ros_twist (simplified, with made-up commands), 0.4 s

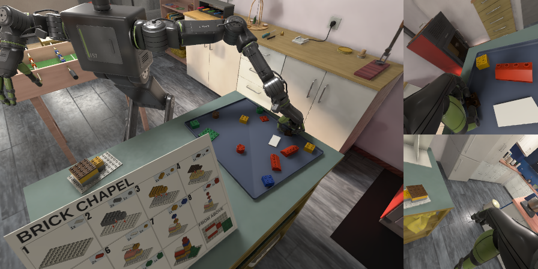R 378 -129 227, 0 0 -100, 100 0 0, 96, tips 15 -12 123, 21 106 124, 4 106 125, -13 107 122, -28 104 102. L 120 803 5, 1 1 -100, -6 -100 -1, 11, tips 17 -29 105, 18 -65 105, 6 -43 68, -10 -40 60, -21 -39 54. Base. Camera 859 588 626, -71 -16 -69, -22 98 1

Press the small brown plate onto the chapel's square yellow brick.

right_twist: {linear: {x: 0.000, y: -0.001, z: 0.000}, angular: {x: 0.00, y: 0.00, z: 0.00}}
right_gripper: {position: 0.096}
right_thumb: {thumb_x: 0.000, thumb_y: 0.000, thumb_z: 0.000}
right_index: {index_x: 0.000, index_y: 0.000, index_z: 0.000}
right_middle: {middle_x: 0.000, middle_y: 0.000, middle_z: 0.000}
right_ring: {ring_x: 0.000, ring_y: 0.000, ring_z: 0.000}
right_little: {little_x: 0.000, little_y: 0.000, little_z: 0.000}
left_twist: {linear: {x: 0.001, y: -0.001, z: 0.058}, angular: {x: 0.00, y: 0.00, z: 0.00}}
left_gripper: {position: 0.022}
left_thumb: {thumb_x: -0.003, thumb_y: 0.011, thumb_z: 0.004}
left_index: {index_x: -0.003, index_y: -0.015, index_z: 0.006}
left_middle: {middle_x: 0.000, middle_y: 0.000, middle_z: 0.013}
left_ring: {ring_x: 0.000, ring_y: -0.002, ring_z: 0.013}
left_little: {little_x: -0.001, little_y: 0.000, little_z: 0.008}
cmd_vel: {linear: {x: 0.000, y: 0.000}, angular: {z: 0.000}}
